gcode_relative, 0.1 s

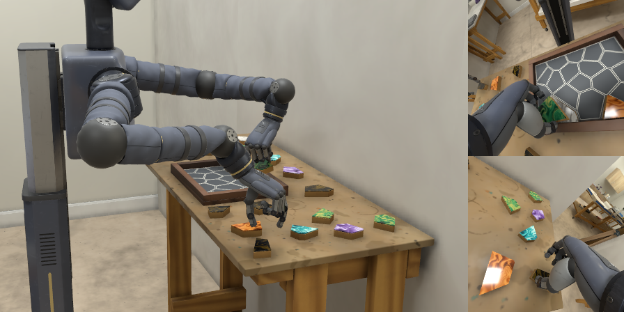R 388 -419 61, 1 1 -100, 95 -30 0, 28, tips 15 17 124, 15 77 126, 7 43 74, -10 40 66, -22 39 59. L 492 -21 78, 19 18 -97, 87 43 25, 31, tips 15 -14 124, 15 -77 125, 6 -45 64, -10 -42 58, -22 -42 52. Base. Camera -53 -1759 623, 25 93 -28, 97 -26 1

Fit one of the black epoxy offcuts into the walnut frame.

T1 G91 G1 X-5.3 Y-7.5 Z-4.1 A-0.2 B0.1 C0.6 S28.3
T2 G91 G1 X1.1 Y-7.9 Z-3.2 A0.2 B-0.3 C-1.8 S16.1
